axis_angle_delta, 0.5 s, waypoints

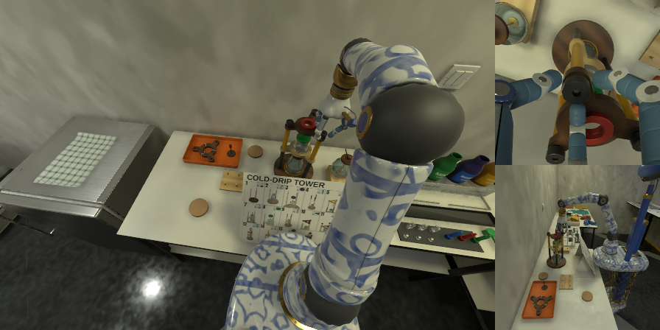R 528 -34 320, -1 0 -100, 12 99 0, 35, tips 0 -26 147, 22 13 146, -22 13 147. Base. Head 8 53. Camera 13 161 774, 59 8 -80, 14 -99 0

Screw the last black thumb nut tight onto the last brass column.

position: 0.1 0.0 -0.1; rotation: 0.00 0.00 1.00 57.2; gripper: 2.5; thumb: 0.0 0.5 0.0; index: -0.3 -0.2 0.0; middle: 0.5 -0.3 0.0
base: 0.0 -0.1 0.0
